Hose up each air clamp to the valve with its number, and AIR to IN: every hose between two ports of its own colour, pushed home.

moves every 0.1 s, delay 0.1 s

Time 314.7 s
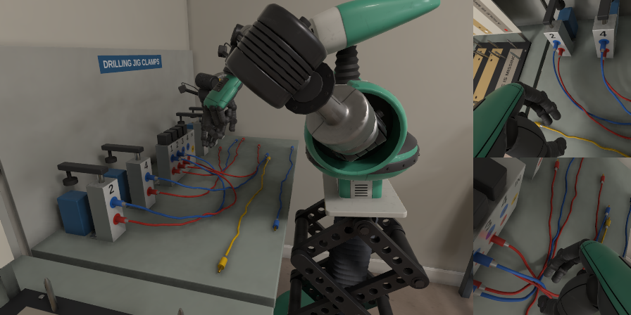C520 R474575488481592467533538586025t515527624i524567625m506567625r490540566l479539559e535511539 L493544423519596519584474548025t515473624i524434625m506433625r490460566l478461560e514500341

hold
R500486503501494500500
R501471506502487500500
R501460508502483500500
R501458508502481500500
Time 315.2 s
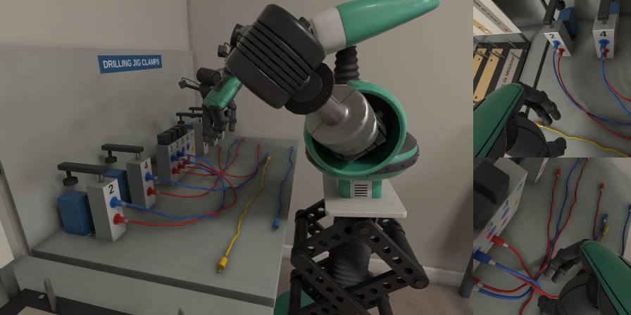C520 R474569489485593466526537589025t515527624i524567625m506567625r490540566l479539559e537509539 L493544423519596519584474548025t515473624i524434625m506433625r490460566l478461560e514500341

R501456508502481501500
R501456509503481501500
R501456508503481501500e514479499
R502455508502480501500e516476497
R502455508502480501500e515479497
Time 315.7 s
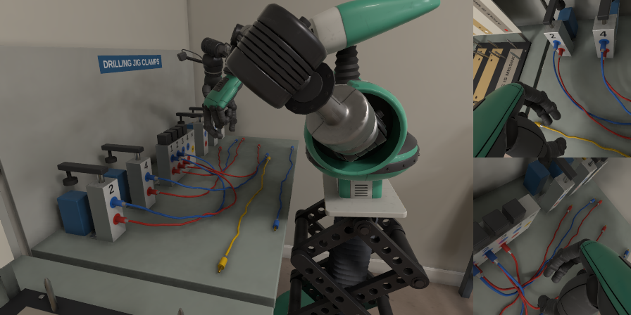C520 R475546494496594467493533594025t515527624i524567625m506567625r490540566l479539559e543501541 L493544423519596519584474548025t515473624i524434625m506433625r490460566l478461560e514500341

R502457509503481501500e515480495
R501455508503481501500e513481494
R501456508503481501500e510487496
R502462507502483500500e506492497
R502470505502486500500
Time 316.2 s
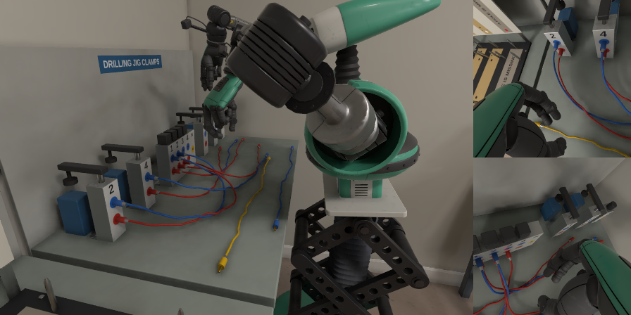C520 R476523498505596472460528588025t515527624i524567625m506567625r490540566l479539559e550492539 L493544423519596519584474548025t515473624i524434625m506433625r490460566l478461560e514500341

R501483503501492500500
hold
hold
hold
B500498500
B500491500
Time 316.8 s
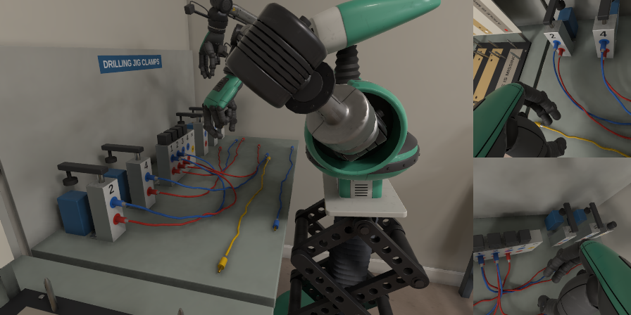C520 R477515500509596474449527582025t515527624i524567625m506567625r490540566l479539559e551490538 L493544423519596519584474548025t515473624i524434625m506433625r490460566l478461560e514500341

B500481501
B500470501
B500461501
B501453501
B501447501
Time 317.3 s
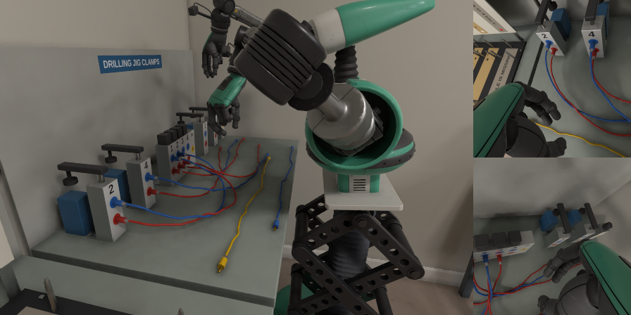C520 R479515510509596475449526582025t515527624i524567625m506567625r490540566l479539559e554490549 L496544433519596520583473548025t515473624i524434625m506433625r490460566l478461560e517500352

B501442501
B500440501
B500440501
B500441501
B501444501
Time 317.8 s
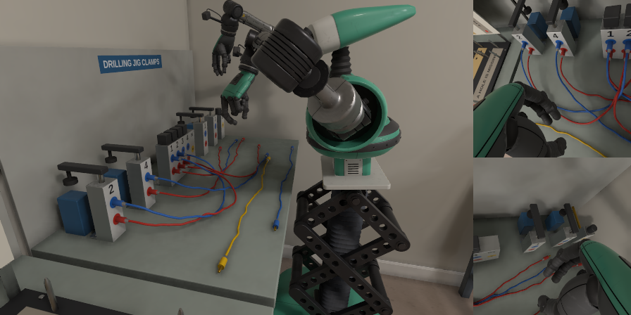C520 R486515540509596474449527582025t515527624i524567625m506567625r490540566l479539559e560490578 L503544463519596519583474549025t515473624i524434625m506433625r490460566l478461560e524500381

B501449501
B500456501
B500464501
L500500497500500500500 B500474501
B500484500
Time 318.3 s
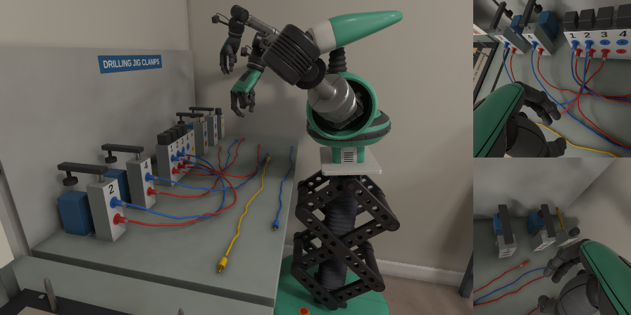C520 R491515565509596474449527582025t515527624i524567625m506567625r490540566l479539559e566490603 L509544488519596519583474549025t515473624i524434625m506433625r490460566l478461560e530500405

hold
hold
L499502500 B500500500
L497511517500503502500
L496522536499507504500
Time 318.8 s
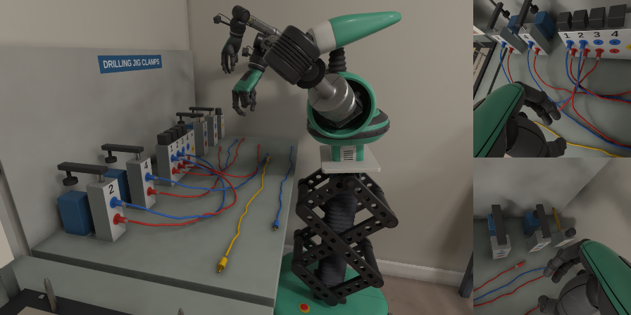C520 R492515567509596474449526582025t515527624i524567625m506567625r490540566l479539559e567490606 L509545491519596519583474549025t515473624i524434625m506433625r490460566l478461560e531500410

L494528546499508504500
L493528546500508504500e480493541
L493528544501508505500e483494542
L494528543501508505500
L494529543500508505500
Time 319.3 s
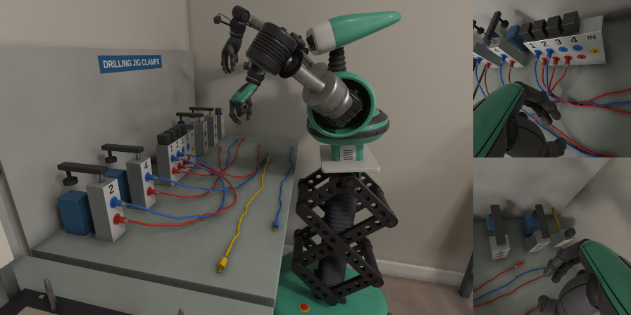C520 R492515568509596474449527582025t515527624i524567625m506567625r490540566l479539559e567490607 L506558512515598515590480538025t515473624i524434625m506433625r490460566l478461560e521496429

L493528545500508505500
L493528545500508505500
L493529545501508505500
L494528544501508505500
L493528544500508504500e497513544
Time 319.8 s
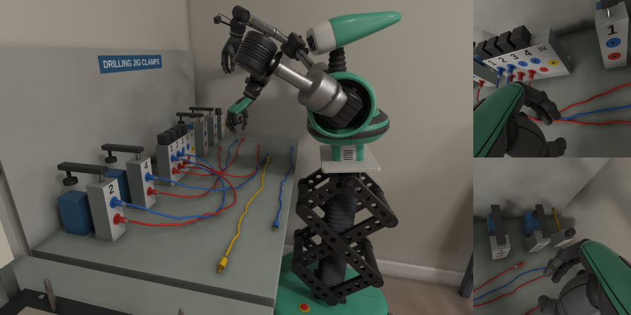C520 R492515568509596474449527582025t515527624i524567625m506567625r490540566l479539559e567490607 L501573535509599513596488524025t515473624i524434625m506433625r490460566l478461560e513500452

L491528544500509505500e500514544
L487527543501509505500
L480523541501508505500
L473520538500508505500
Re500500500 L467516534500508505500e497531522
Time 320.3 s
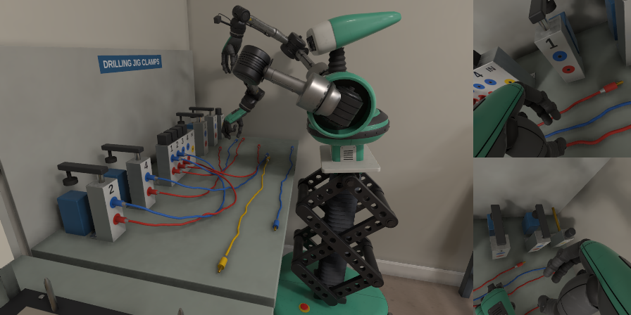C520 R492515568509596474449527582025t515527624i524567625m506567625r490540566l479539559e567490607 L495587557504599511599495510025t515473624i524434625m506433625r490460566l478461560e512508474

L463514530501508505500e493540513
L467511523501506504500e494538509
L474508516501504503500e497529506
L486503509
L495500503500501501500
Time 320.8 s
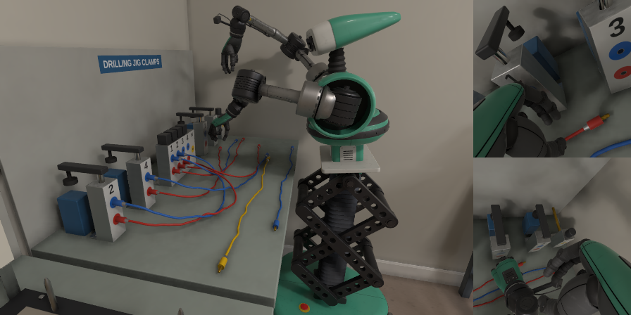C520 R492515568509596474449527582025t515527624i524567625m506567625r490540566l479539559e567490607 L478594571499599510600501498025t515473624i524434625m506433625r490460566l478461560e510525482

hold
hold
L503513512503499501500e501521507
L506526523504499501500e505540515
L507532522503499500500e507543515
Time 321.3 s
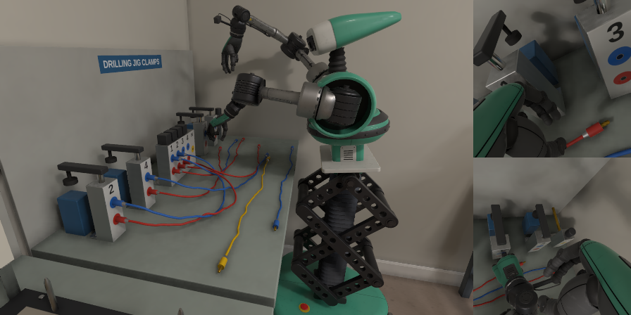C520 R492515568509596474449526582025t515527624i524567625m506567625r490540566l479539559e567490607 L477596573498599512600503497025t515473624i524434625m506433625r490460566l478461560e510529483

L504526515502499500500e507532510
L503520507e505523505
L501514502e503515501
L500510500e502512499
L501508500e501510499
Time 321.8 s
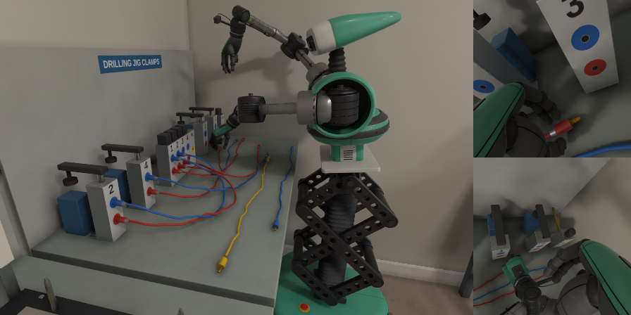C520 R492515568509596474449527582025t515527624i524567625m506567625r490540566l479539559e567490607 L479608581498599515600503498025t515473624i524434625m506433625r490460566l478461560e513545489

L500504500e501506499
L500504500
hold
Lt500494499i500502500m500502500r500500499l501500499
Lt501488497i499505499m500505499r500500497l501500497
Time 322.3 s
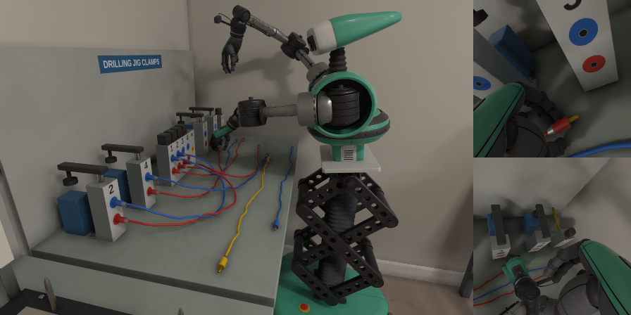C520 R493515568509596474449526582025t515527624i524567625m506567625r490540566l479539559e567490607 L479609581497599515600503498025t515473624i524434625m506433625r490460566l478461560e513547489

Lt502479493i499510497m499509497
L501502500t502476491i498512496m499512496r500500497e500505498
Lt502482493i498512496r500500497l501500498
Lt502482493l501500498
Lt502481492m500508497r500500497l500500498
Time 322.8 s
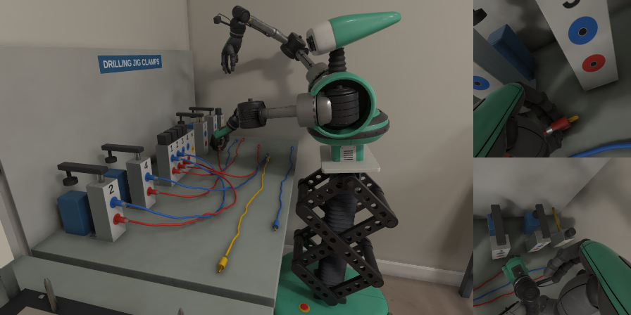C520 R492515568509596474449527582025t515527624i524567625m506567625r490540566l479539559e567490607 L479610581497599515600503498009t515462622i523437624m506439623r490460562l479461556e513549488

Li499513496m500509497r500500497l500500498
Lt503480492l500500498
Lr500499497l500499498
L501497500
L501492500i498514496m499510497l500499498e499501497
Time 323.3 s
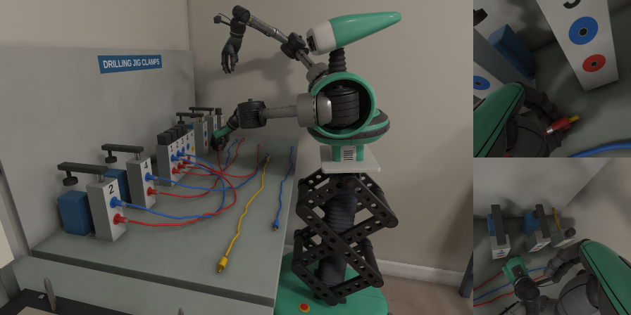C520 R492515568509596474449527582025t515527624i524567625m506567625r490540566l479539559e567490607 L479610581497599515600503498009t516462622i524438625m506439623r490460558l479460553e513549488

L501484500t502482493i498512496m499509497r500499499e498498496
L503478498t501486495i499510497m500507497l500499499
L512473491502495500500i499510497m500507497r499499499
L523475483503490500500r499499499
L529481479504485499500t502483494i498511497m499508497r499499499
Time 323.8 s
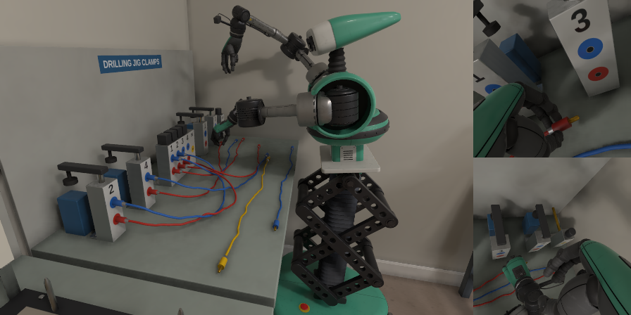C520 R492515568509596474449527582025t515527624i524567625m506567625r490540566l479539559e567490607 L481601579497599516600503501009t515463623i524438625m506440624r490458556l478459551e512546486

L529487477504482499500t502481492i498512496m499509496
L526491474504481499500t503478491i498513495m499511495r500499500
L522493471505481499500t503476490i498514495e495495489
L515496466505480499500m500511495e493491485
L507497463504480499500i497514495e493487484
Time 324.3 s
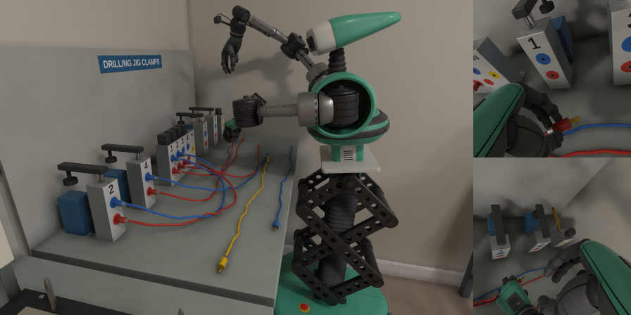C520 R492515568509596474449527582025t515527624i524567625m506567625r490540566l479539559e567490607 L495594567492597523595501531009t515463623i524439625m505440624r490457556l478458551e509544480

L499499462504480498500e492484480
L494500462504480498500e493485478
L492501463504480499500e494486478
L491500463505481499500e495488477
L491500463505481499500e495487475
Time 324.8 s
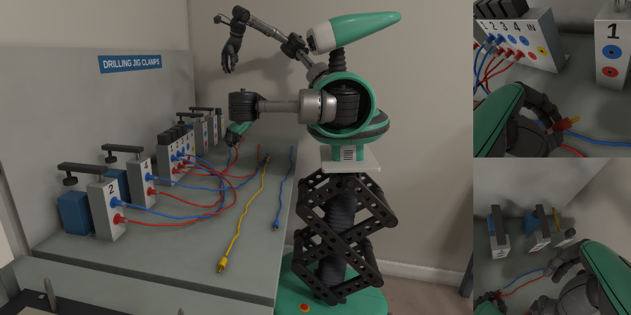C520 R492515568509596474449527582025t515527624i524567625m506567625r490540566l479539559e567490607 L495593548484595528578495562009t515463623i524439625m506440624r490457556l478458551e505537469

L491500463504481498500t502479492i498514496m499510496e497482477
L491501464504480499500t502481493i498512496m499509496e499477479
L489500464505480499500t503478491i498514495m499511495e500480477
L488502465504481499500t502479492i498513495m500510496e500489476
L486503466504481499500t502482493i498512496m500509496
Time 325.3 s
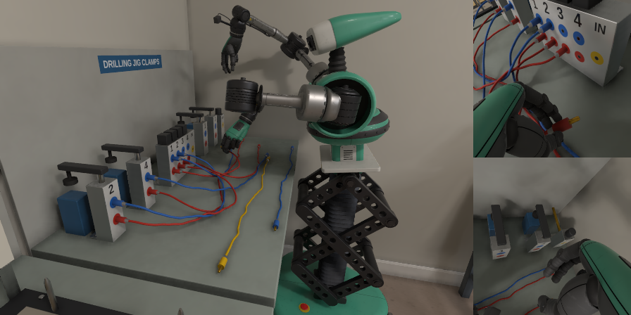C520 R492515568509596474449527582025t515527624i524567625m506567625r490540566l479539559e567490607 L490594529475592530552487584009t515463623i524439626m506441624r490457556l478458551e504528456

L482504468504481499500t502483494m500508497
L478506471505482499500
L470509479504486499500
L463512487502491499500t501480492m499508496
L464512497500496500500t502477491i498514496m499509496
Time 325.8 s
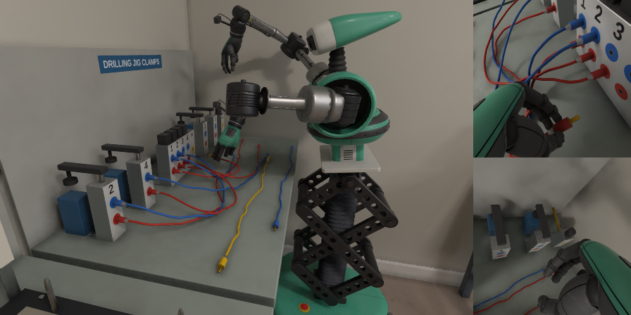C520 R492515568509596474449527582025t515527624i524567625m506567625r490540566l479539559e567490607 L479596513467590528523478595009t516464624i523439626m506442624r490457556l478458551e505530444

L471509503t502475489i498515495m499511495
L484505505500500501500t502474489i498516494
L495501502t502473489
hold
L500499500t502476490i497514495m500510495
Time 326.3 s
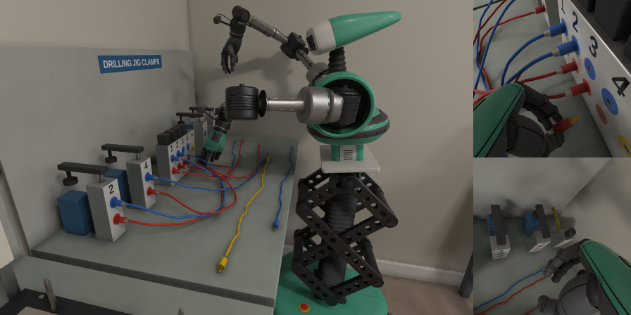C520 R492515568509596474449527582025t515527624i524567625m506567625r490540566l479539559e567490607 L467601513466590527519478596008t516464624i524440626m505442624r490457556l478458551e504532445

Lt501480493i498512496m500508497
L499499501
L494497506
L488494511m500509496
L487495510t501478491i497514495m500510495
